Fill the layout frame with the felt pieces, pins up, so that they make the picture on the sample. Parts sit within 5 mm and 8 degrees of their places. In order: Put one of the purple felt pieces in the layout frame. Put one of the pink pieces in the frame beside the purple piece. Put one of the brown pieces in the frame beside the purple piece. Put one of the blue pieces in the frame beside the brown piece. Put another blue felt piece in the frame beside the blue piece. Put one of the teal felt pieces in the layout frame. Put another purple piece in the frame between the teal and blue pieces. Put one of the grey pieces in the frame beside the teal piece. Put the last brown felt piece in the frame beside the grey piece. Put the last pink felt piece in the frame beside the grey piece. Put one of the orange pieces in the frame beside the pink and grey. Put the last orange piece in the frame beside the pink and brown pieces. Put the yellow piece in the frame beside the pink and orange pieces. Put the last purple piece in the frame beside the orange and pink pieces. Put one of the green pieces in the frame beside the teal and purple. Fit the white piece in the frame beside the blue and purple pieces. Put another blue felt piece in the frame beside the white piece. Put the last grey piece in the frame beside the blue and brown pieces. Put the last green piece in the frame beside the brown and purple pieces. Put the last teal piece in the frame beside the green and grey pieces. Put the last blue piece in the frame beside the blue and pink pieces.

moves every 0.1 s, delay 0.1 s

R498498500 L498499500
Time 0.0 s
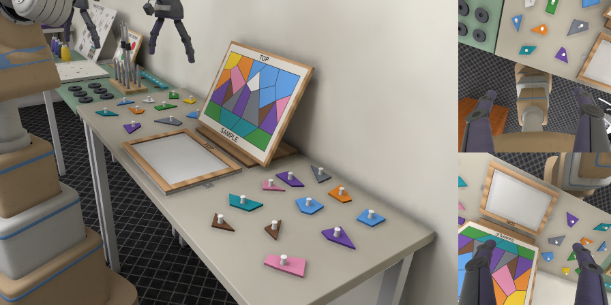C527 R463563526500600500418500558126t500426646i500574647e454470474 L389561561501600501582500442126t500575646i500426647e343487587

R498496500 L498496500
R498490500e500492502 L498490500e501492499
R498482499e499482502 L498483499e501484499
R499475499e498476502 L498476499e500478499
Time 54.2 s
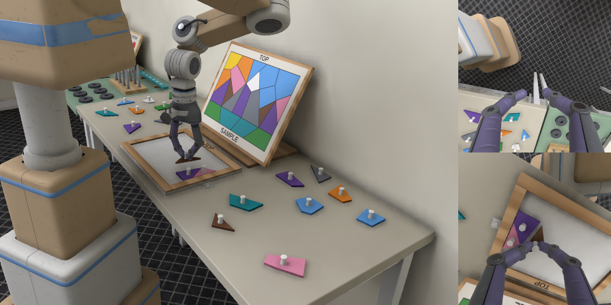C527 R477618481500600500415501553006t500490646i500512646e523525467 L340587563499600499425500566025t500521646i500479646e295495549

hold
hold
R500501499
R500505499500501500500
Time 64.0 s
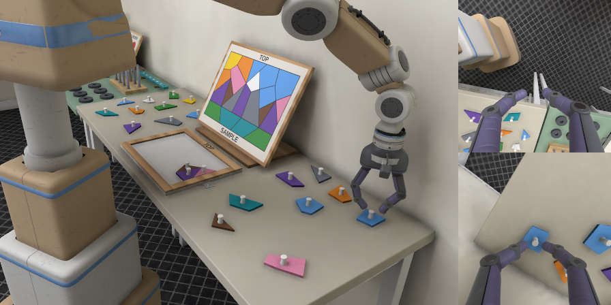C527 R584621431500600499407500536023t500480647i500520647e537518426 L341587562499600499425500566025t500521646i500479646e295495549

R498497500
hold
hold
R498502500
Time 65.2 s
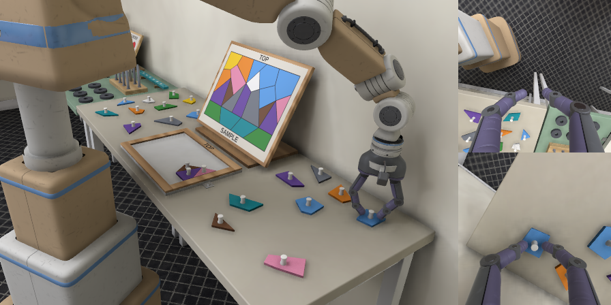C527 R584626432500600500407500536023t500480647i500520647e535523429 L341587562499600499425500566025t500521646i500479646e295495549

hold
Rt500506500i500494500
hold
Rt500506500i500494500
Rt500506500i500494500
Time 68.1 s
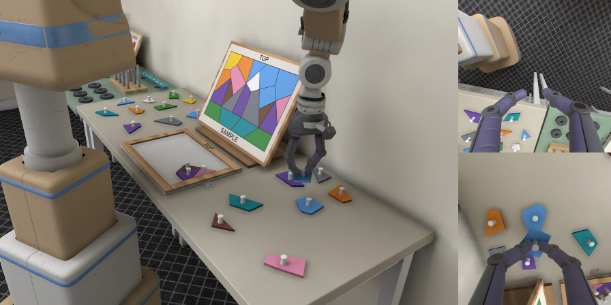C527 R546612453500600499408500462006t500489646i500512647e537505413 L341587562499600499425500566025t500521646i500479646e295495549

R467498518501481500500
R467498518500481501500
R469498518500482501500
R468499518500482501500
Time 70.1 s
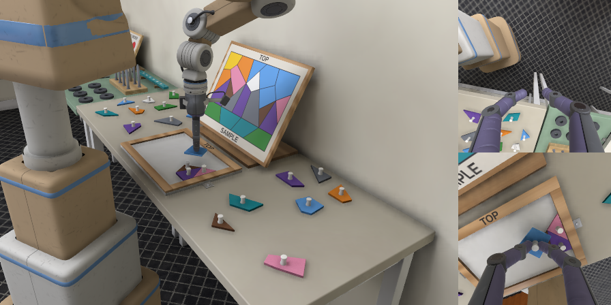C527 R482615489500600499509499400006t500489646i500512647e525516470 L340588563499600499425500566025t500521646i500479646e295495549

R500507499
R501505498
R501503498
R501501499
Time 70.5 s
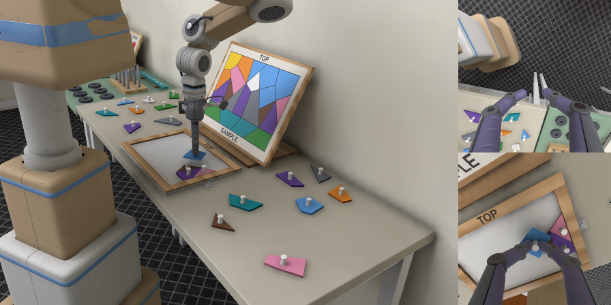C527 R482618489500600500510500401006t500489646i500512647e523519470 L340587562499600499425500566025t500521646i500479646e295495549

hold
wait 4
R501500498
hold
hold
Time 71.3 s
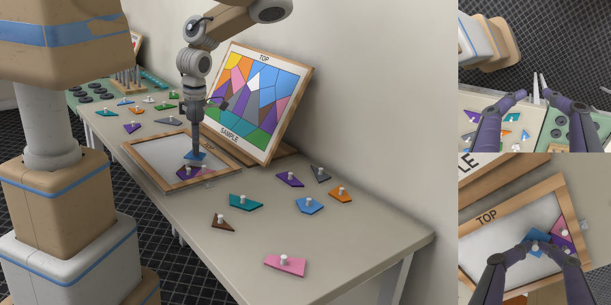C527 R482619489500600500510500400006t500489646i500512647e524519470 L340587563499600499425500566025t500521646i500479646e295495549

hold
R501501499
R501504499
R501505499e498501503
R501505499
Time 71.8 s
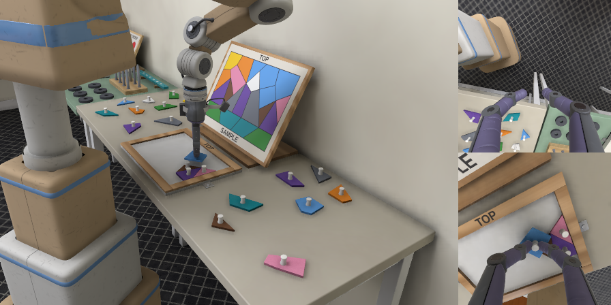C527 R482620489500600500510500400006t500489646i500512647e523520470 L340587563499600499425500566025t500521646i500479646e295495549

R500504499500500500500
R500503499
R500502499
R500501499
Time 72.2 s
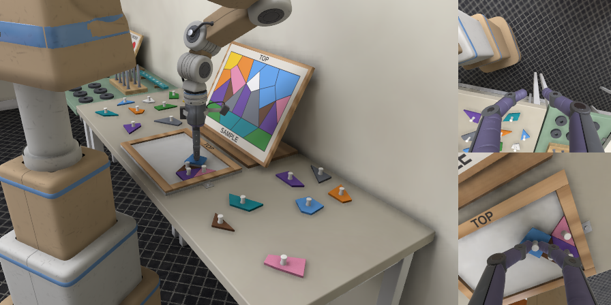C527 R483622489500600500510500400006t500489646i500512647e523520470 L340587563499600499425500566025t500521646i500479646e295495549

hold
hold
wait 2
R500500498
R500501498
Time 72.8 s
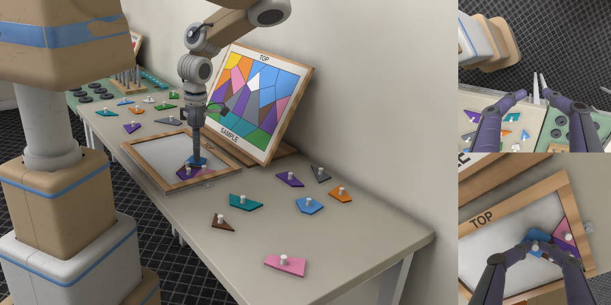C527 R482622489500600500510500401006t500489646i500512647e523521471 L340587562499600499425500566025t500521646i500479646e295495549

R500502498
R499502498
R498501497
R499501498
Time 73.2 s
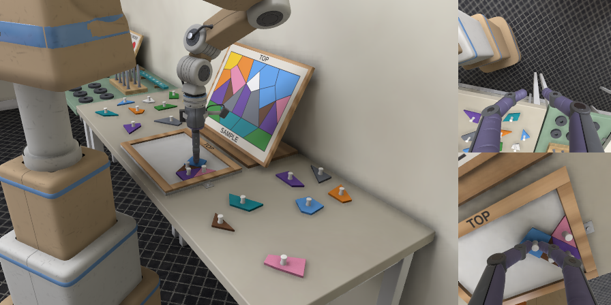C527 R482624489500600500510499401006t500489646i500512647e522522470 L340587562499600499425500566025t500521646i500479646e295495549

hold
R500500499
hold
hold
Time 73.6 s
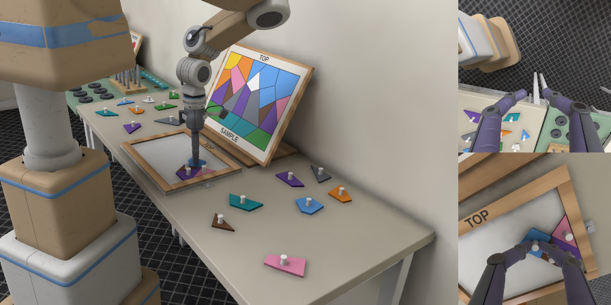C527 R482624488500600500510500401006t500489646i500512647e522522470 L340587563499600499425500566025t500521646i500479646e295495549

hold
hold
R501499499
hold
hold
Rt500504498i500496499
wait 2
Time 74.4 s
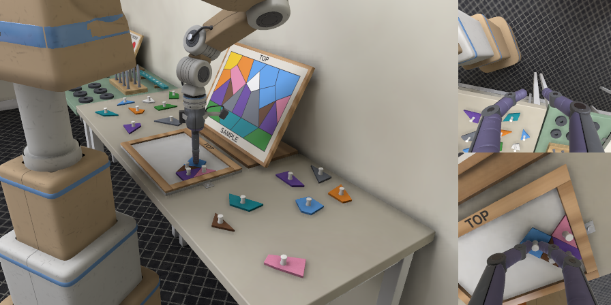C527 R482624488500600500510500401006t500490646i500512647e522522470 L340587563499600499425500566025t500521646i500479646e295495549

Rt500502499i500498499
Rt500500501i500499500
Rt500498500i500502500
Rt500496500i500504500
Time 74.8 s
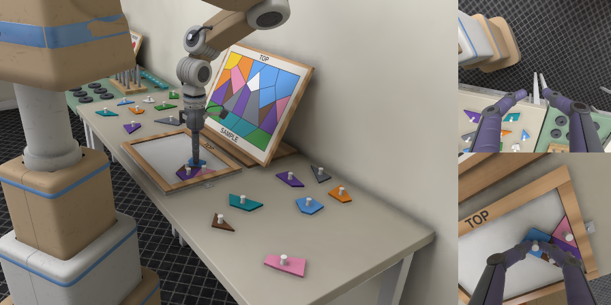C527 R482624488500600500510500401007t500489647i500513647e522522470 L340587563499600499425500566025t500521646i500479646e295495549

Rt500490500i500508500
Rt500491500i500506500
Rt500493500i500503500
hold
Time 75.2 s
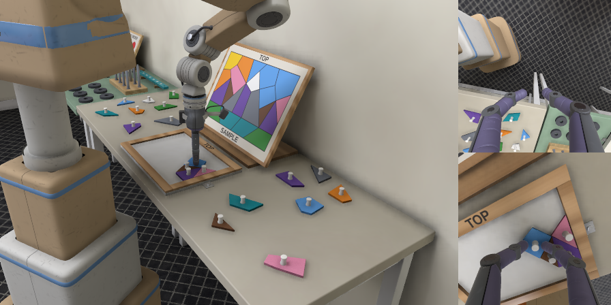C527 R482624488500600500510500401023t500480646i500519647e522522470 L340587562499600499425500566025t500521646i500479646e295495549

Rt500500499
Rt500501500
hold
Rt500501500
hold
R501496499i500500499
R501489499
R502483498
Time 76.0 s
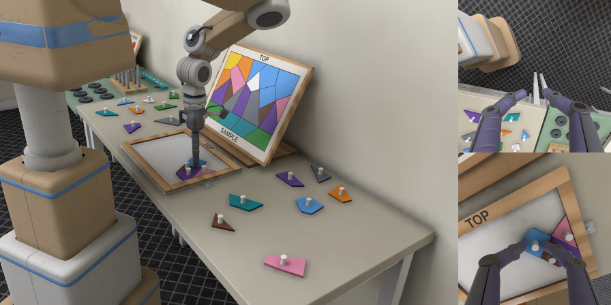C527 R482624488500600500510500401023t500480646i500519647e522522470 L340587563499600499425500566025t500521646i500479646e295495549

R504479496
R512480490
R526483481
R537488473500499500500
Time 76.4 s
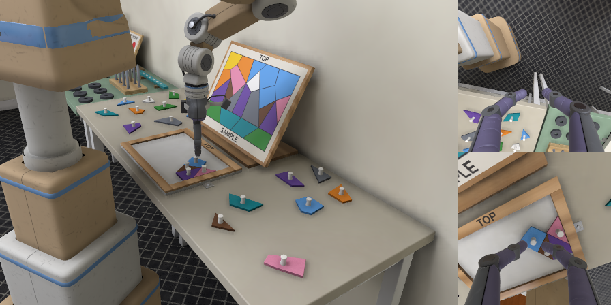C527 R484616487500600500510500401023t500480646i500519646e526517468 L340588563499600499425500566025t500521646i500479646e295495549

R542493470
R545495469500499500500
R545495468500499500500e515485447
R545496469500499500500
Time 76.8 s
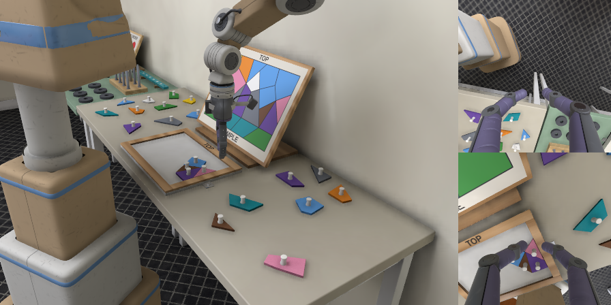C527 R502613475500600500511500401023t500480646i500519646e536511447 L341587562499600499425500566025t500521646i500479646e295495549

R544497471500499500500
R544500470
R542502470500499499500
R542503469500498499500
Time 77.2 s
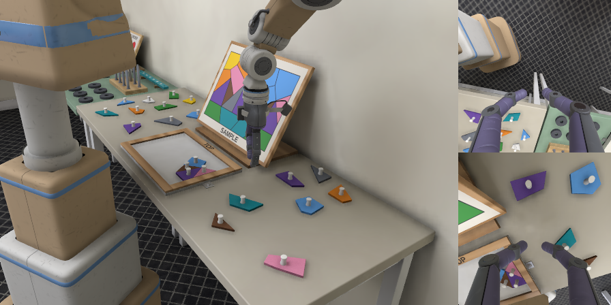C527 R521612463500600500512500401023t500480646i500519646e539506426 L341587562499600499425500566025t500521646i500479646e295495549

R543501469
R543501470
R539501472500499500500
R532503476
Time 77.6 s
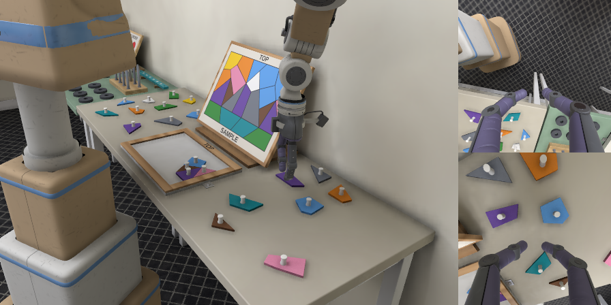C527 R539613450500600500514500401023t500480646i500519646e537505412 L341587562499600499425500566025t500521646i500479646e295495549

R524505481
R515508488500500499500
R506511493
R501511498
